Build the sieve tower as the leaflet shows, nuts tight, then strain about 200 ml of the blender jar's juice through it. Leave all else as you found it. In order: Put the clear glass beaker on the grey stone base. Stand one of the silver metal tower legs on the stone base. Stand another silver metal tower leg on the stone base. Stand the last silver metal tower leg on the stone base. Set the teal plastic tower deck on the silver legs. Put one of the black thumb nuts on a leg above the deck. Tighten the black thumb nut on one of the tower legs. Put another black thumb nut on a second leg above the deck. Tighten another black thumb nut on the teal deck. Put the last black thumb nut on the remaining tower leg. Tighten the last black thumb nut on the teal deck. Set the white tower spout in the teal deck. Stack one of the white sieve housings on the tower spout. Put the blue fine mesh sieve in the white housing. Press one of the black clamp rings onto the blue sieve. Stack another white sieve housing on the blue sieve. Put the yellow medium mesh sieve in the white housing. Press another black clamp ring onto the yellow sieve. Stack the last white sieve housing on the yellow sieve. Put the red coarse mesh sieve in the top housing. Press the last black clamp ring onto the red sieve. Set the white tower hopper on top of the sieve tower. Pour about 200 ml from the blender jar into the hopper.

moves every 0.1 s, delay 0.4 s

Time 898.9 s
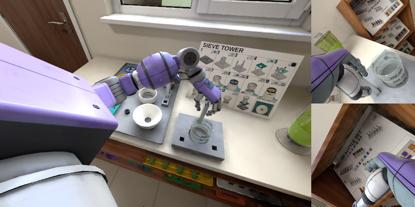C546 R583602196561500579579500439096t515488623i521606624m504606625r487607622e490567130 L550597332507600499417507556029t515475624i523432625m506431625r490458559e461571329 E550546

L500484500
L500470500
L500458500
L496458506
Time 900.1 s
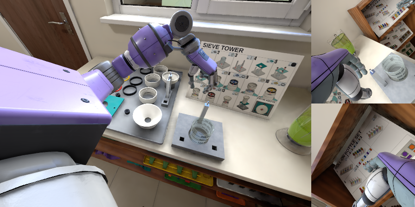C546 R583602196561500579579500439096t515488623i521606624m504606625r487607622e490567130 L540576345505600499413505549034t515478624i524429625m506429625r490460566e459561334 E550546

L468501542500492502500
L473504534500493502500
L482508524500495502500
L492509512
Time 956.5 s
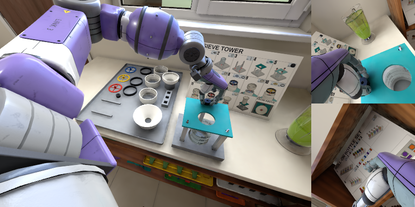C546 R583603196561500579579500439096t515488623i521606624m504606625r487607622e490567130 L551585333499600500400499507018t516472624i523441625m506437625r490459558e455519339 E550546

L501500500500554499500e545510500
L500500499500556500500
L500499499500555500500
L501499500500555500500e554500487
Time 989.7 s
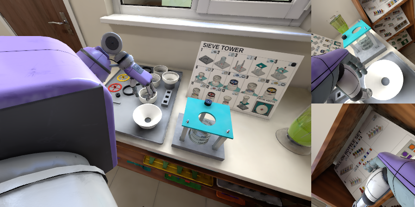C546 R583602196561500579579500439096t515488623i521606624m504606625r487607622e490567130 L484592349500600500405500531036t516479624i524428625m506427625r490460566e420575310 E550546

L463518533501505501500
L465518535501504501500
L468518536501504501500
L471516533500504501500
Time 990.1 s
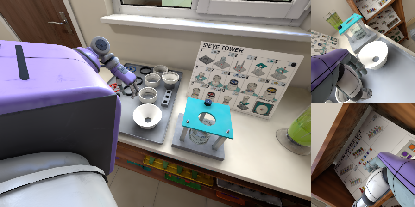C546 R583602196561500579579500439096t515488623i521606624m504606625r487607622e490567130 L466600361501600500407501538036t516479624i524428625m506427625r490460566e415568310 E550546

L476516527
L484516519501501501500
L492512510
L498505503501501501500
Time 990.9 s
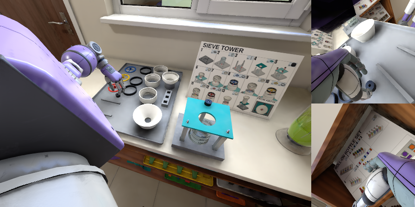C546 R583602196561500579579500439096t515488623i521606624m504606625r487607622e490567130 L445613383500600500411500546036t516479624i524428625m506427625r490460566e427557326 E550546

L501518500
L500513500
L499506500
hold
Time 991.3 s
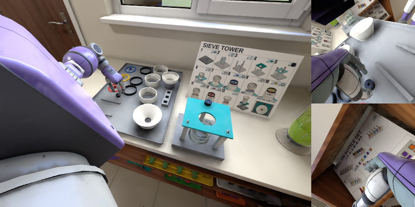C546 R583602196561500579579500439096t515488623i521606624m504606625r487607622e490567130 L446616383500600500411500546036t516479624i524428625m506427625r490460566e428558326 E550546

hold
Lt499495500i500504500m500505500
hold
Li500504500m500505500
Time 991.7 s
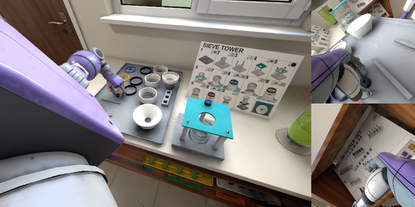C546 R583602196561500579579500439096t515488623i521606624m504606625r487607622e490567130 L446621383500600500411500546036t516479624i524428625m506427625r490460566e432559328 E550546

Lt500496500i500504500m500505500
Lt500496500i500504500m500505500
Lt500496500i500504500m500505500
Lt500501500i500504500m500505500
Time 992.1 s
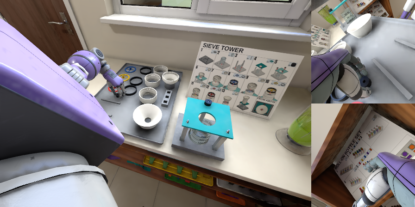C546 R583602196561500579579500439096t515488623i521606624m504606625r487607622e490567130 L446621383500600500411500546028t515475624i524432625m506432625r490460566e432559327 E550546

Lt500499499i499500500m500501499
Lt501493498i499501499m500502498r500500499
Lt501487497i499502499m500503498r500500497
Lt501487497i499504499m500505498
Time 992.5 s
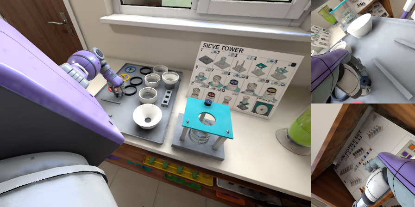C546 R583602196561500579579500439096t515488623i521606624m504606625r487607622e490567130 L446620383500600500411500546021t515473625i524436625m506437626r490460566e432559327 E550546

Lt501489498i499505499r500500497
L500497500t500490498m500506498r500500497
L500490500
L508480501500498500500t500490497r500500497
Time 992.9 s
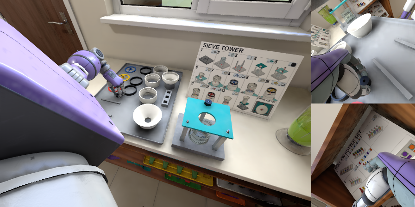C546 R583602196561500579579500439096t515488623i521606624m504606625r487607622e490567130 L446621383500600500411500546020t515470624i524435625m506437625r490460564e432559327 E550546

L521471501500494500500
L535469501500490500500r500499497
L546476501500487500500
L554482500500486500500
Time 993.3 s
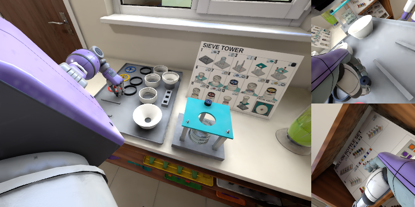C546 R583602196561500579579500439096t515488623i521606624m504606625r487607622e490567130 L446618383500600500411500546019t515470624i523436625m506437625r490460560e430559327 E550546

L554485498500485499500r500499499
L555484495500484499500
L555484492500483499500e503506499
L553483490500483499500r500499499
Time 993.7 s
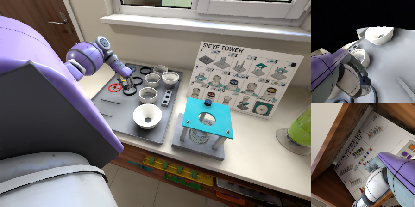C546 R583602196561500579579500439096t515488623i521606624m504606625r487607622e490567130 L462606383499600500405499532019t515470624i523436625m506437625r490459557e426559324 E550546

L553483488500483499500
L552484485500483499500
L551484481500483499500
L548483478500482499500
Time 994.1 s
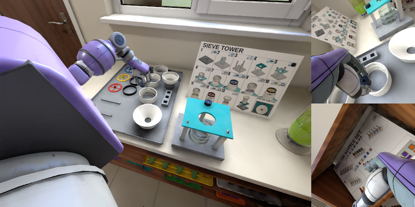C546 R583602196561500579579500439096t515488623i521606624m504606625r487607622e490567130 L486599381499600500400499508019t515470624i523436625m506437625r490458556e427562323 E550546

L548482474500481499500
L546482471500482499500
L543482469500482499500
L541482465500482500500
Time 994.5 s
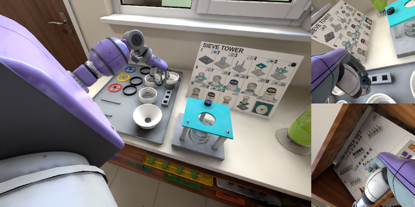C546 R583602196561500579579500439096t515488623i521606624m504606625r487607622e490567130 L507592373499600500401499483019t515470624i523436625m506437625r490457556e431564325 E550546

L538483462500482500500e539512505
L536483460500482499500
L534483458500483499500
L531486455499483500500
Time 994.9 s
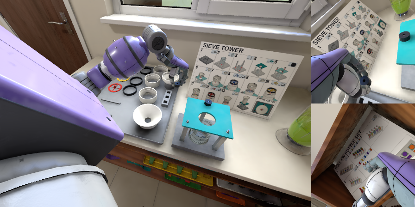C546 R583602196561500579579500439096t515488623i521606624m504606625r487607622e490567130 L527584360500600500410500457019t515470624i523436625m506437625r490457556e439566327 E550546

L529490451499483500500t499490497m500505498e550497503
L525495452500484500500e543488505
L522498453500485500500e540481505
L521499454499486500500e536464510
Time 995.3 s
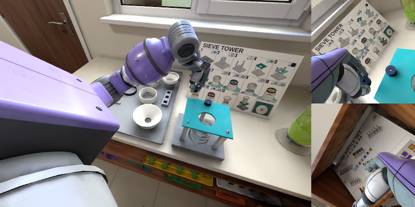C546 R583602196561500579579500439096t515488623i521606624m504606625r487607622e490567130 L542577343500600501424501435019t515470624i523436625m506437625r490457556e457570329 E550546

L519501453499487500500e536443514
L515503454499486500500e539437509
L510508463499488500500e534456500
L507512473499492500500e526475495
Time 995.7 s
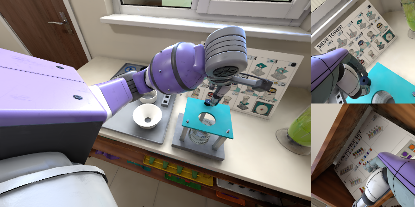C546 R583602196561500579579500439096t515488623i521606624m504606625r487607622e489567130 L552575322500600501441501420019t514470624i523436625m506437625r490457556e477566331 E550546

L503509486499496500500e513491496
L501503496
hold
hold
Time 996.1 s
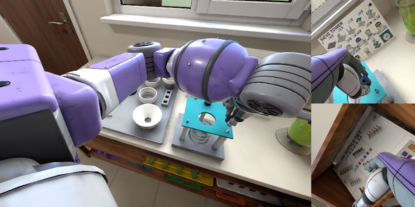C546 R583602196561500579579500439096t515488623i521606624m504606625r487607622e489567130 L558577304500600501456501410019t514470624i523436625m506437625r490457556e493544334 E550546

L498505497e498497502
L497510495499501500500e498493502
L497512497e497494502
L499510499e499496501
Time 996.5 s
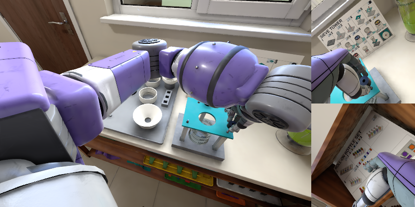C546 R583602196561500579579500439096t515488623i521606624m504606625r487607622e490567130 L559579302500600501458501409019t514470624i523436625m506437625r490457556e497542333 E550546

L500506500
Lt501490498i500505499
hold
hold
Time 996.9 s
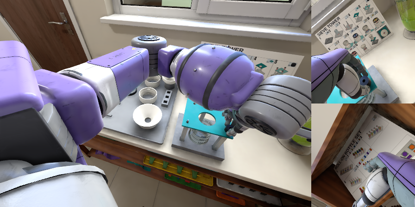C546 R583602196561500579579500439096t515488623i521606624m504606625r487607622e490567130 L558583301500600500457500410019t514470624i523436625m506437625r490457556e496540333 E550546

L500501500500522500500e479485510
L500502500500544500500
L498502500500553500500
L499501500500554499500
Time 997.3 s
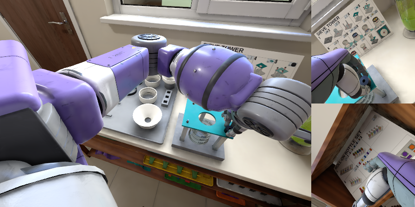C546 R583602196561500579579500439096t515488623i521606624m504606625r487607622e490567130 L558583301501600500457500409019t514470624i524436625m506437625r490457556e496539333 E550546

L500501500500553499500
L500502500500553500500
L500502501500550500500
L500501501499547499500e490494501
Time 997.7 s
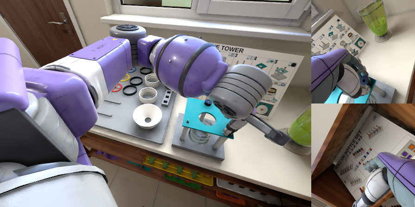C546 R583602196561500579579500439096t515488623i521606624m504606625r487607622e490567130 L558583301500600500414500449019t515470624i524436625m506437625r490457556e482535338 E550546

L500501501499545499500
L501501501500545499500
L501502500500546499500
L500502500500550500500
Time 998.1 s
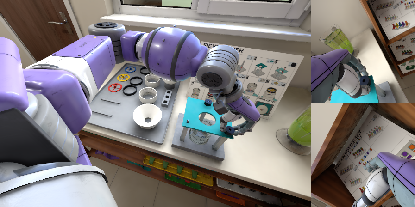C546 R583602196561500579579500439096t515488623i521606624m504606625r487607622e490567130 L558584301500600500402500522019t515470624i524436625m506437625r490457556e468534340 E550546

L500501500500552500500
L500501499500555500500e547506489
L500502499500555500500
L500501499500556500500e549494483
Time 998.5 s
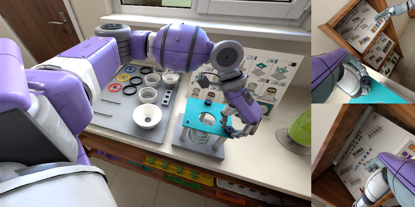C546 R583602196561500579579500439096t515488623i521606624m504606625r487607622e489567130 L558583301501600500437500577019t515470624i524436625m506437625r490457556e472535340 E550546

L500501500500555500500
L500501500501556500500e545493478
L500501499501550500500e536486480
L500501499501530500500
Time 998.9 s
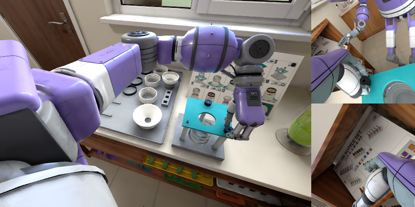C546 R583602196561500579579500439096t515488623i521606624m504606625r487607622e489567130 L558584301501600500510500599019t515470624i524436625m506437625r490457556e489538336 E550546

L500501500
L500501501500502501500
hold
hold
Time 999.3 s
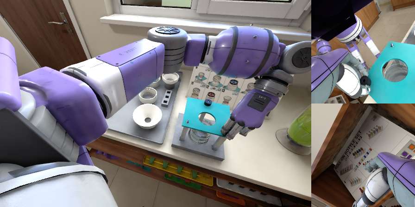C546 R583602196561500579579500439096t515488623i521606624m504606625r487607622e489567130 L558584301501600500574499567019t515470624i524436625m506437625r490457556e507534328 E550546

Lt500493498i500503499m500503499e500495500
L500501500500496500500t500498500i500501500m500501500e497491502
L500501500500477500500t500501500i500499500m500499500e486492509
L500501500500458500500t500501500i500498500m500499500
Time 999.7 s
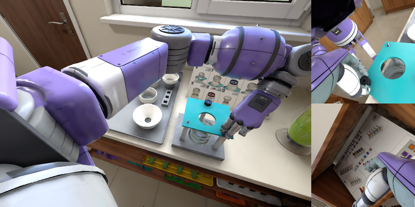C546 R583602196561500579579500439096t515488623i521606624m504606625r487607622e490567130 L558584301500600500577500564019t515470624i524436625m506437625r490457556e509533327 E550546

L499501501499448500500t500502500i500498500m500498500
L499501500499446500500t501502500i500497500m500497500
L500499500499446500500t501503500i500497500m500497500
L500499500499445499500r500501502e450495516
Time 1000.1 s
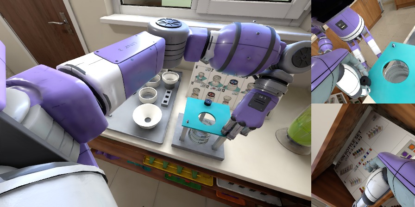C546 R583602196561500579579500439096t515488623i521606624m504606625r487607622e489567130 L558584301501600500561499579022t514472625i524435625m506436625r490457556e507530328 E550546

L500499500499446499500t500501500m500499500r500501503
L500499500499448500500m500499500r500501505
L500499500499452500500i499500500r500501505e468484504
L500499500499457499500r500501506
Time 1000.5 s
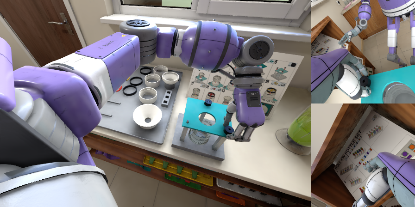C546 R583602196561500579579500439096t515488623i521606624m504606625r487607622e490567130 L558584301500600500486500599028t515475625i524432625m506433625r490457556e489532337 E550546

L500499499499460499500r500501505
L500500499499461500500
L500499499500462500500e499489499
L500500500500461500500
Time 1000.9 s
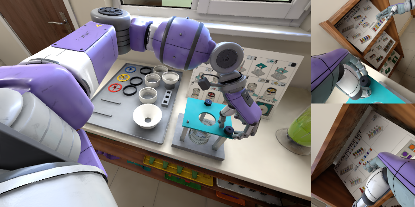C546 R583602196561500579579500439096t515488623i521606624m504606625r487607622e490567130 L558584301500600500424500565029t515476625i524431625m506432625r490459562e473527340 E550546

L501500500500458500500
L501499501500454500500e526501497
L501499501500451500500
L501500500500448500500e546498491
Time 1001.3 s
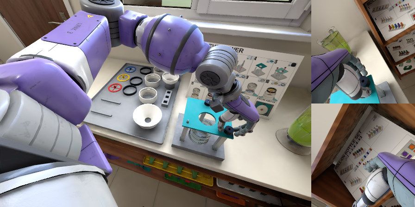C546 R583602196561500579579500439096t515488623i521606624m504606625r487607622e490567130 L558584301500600500401500513029t515476625i523431625m506432625r490460566e469521340 E550546

L501500500500447500500
L500500500500451500500e548500483
L500500499500470501500
L500500500501490501500
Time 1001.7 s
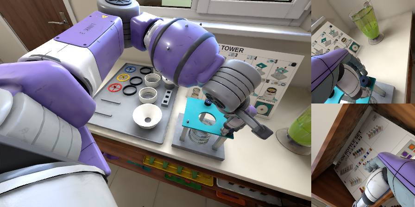C546 R583602196561500579579500439096t515488623i521606624m504606625r487607622e489567130 L558584301500600499416500446029t515476625i523431625m506432625r490460566e479521339 E550546

hold
hold
Lt500496500i500503500m500503500
L500500499500501500500t500494500i500505500m500505500
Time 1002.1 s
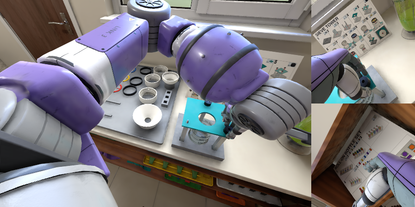C546 R583602196561500579579500439096t515488623i521606624m504606625r487607622e489567130 L558584301501600499457500410029t515476625i523431625m506432625r490460566e496522333 E550546

L500500500t500494500i500505500m500505500
L500500500500501500500t500495500i500505500m500502500
L500500500500502500500t500497499i500501499
L500500500500505500500t500493498i500502499m500503499r500500499
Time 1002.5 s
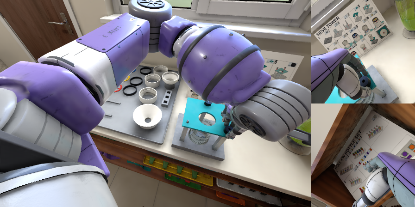C546 R583602196561500579579500439096t515488623i521606624m504606625r487607622e490567130 L558584301501600500457500410026t515474625i523433625m506433625r490460566e497522333 E550546

L500501500499523500500t501489496i499504498m500506497r500500497
L500501500500542500500t501488497i499506499e460500514
L499500500500551500500r500500497
L499499500500553500500r500500497e451500511
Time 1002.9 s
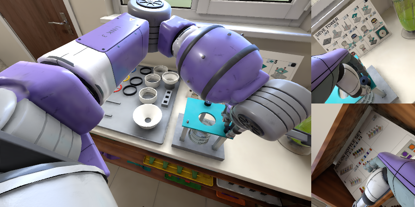C546 R583602196561500579579500439096t515488623i521606624m504606625r487607622e490567130 L558584301501600500454501411022t515472625i524435625m506435626r490460566e496522333 E550546

L500500500500551500500t500489497
L500500500500549499500r500500497e471492503
L500500500499544499500
L501500501499540499500r500499497
